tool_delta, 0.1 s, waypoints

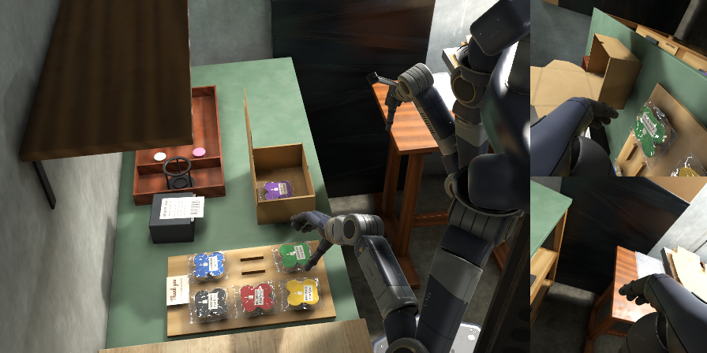R 307 1087 1395, -16 99 4, 17 -1 99, 96, tips 15 -12 123, 21 106 124, 4 106 125, -13 107 122, -28 104 102. L 48 1138 956, -57 82 -3, 6 1 -100, 96, tips 15 12 123, 21 -106 124, 4 -107 126, -13 -107 121, -28 -104 102. Base. Camera 1250, -3 69 73, 100 4 0

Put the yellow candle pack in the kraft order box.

R500500500500500500500 L516558504499501500500t500500500i500500500m500500500r500500500l500500501 B500500499
